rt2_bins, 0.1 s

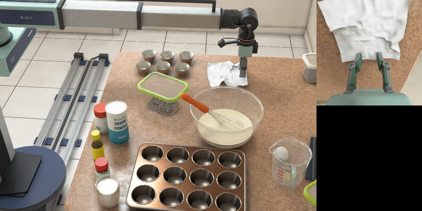R 1058 36 932, 0 0 -100, 0 100 0, 40. Base. Camera 933 -1505 1988, -11 77 -63, 99 12 -3

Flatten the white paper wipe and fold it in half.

0 128 128 123 128 128 128 149 128 128 128
